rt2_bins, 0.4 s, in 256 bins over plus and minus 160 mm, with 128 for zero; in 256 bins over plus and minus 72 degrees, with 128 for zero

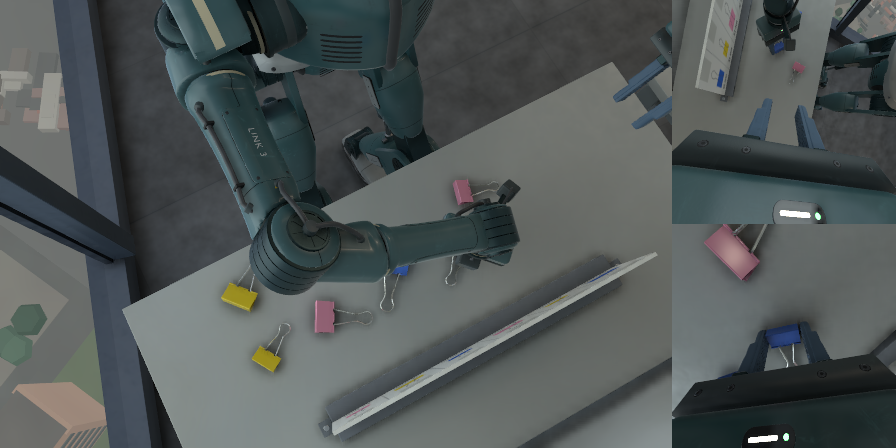R 417 25 13, -7 7 -99, 74 67 -1, 45. L 382 246 278, 1 -50 -87, -100 0 -1, 33. Base. Camera 495 -271 1003, -21 12 -97, 47 88 1

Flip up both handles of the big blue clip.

0 127 127 128 128 128 127 253 128 128 128 128 128 128 177 128 128 128
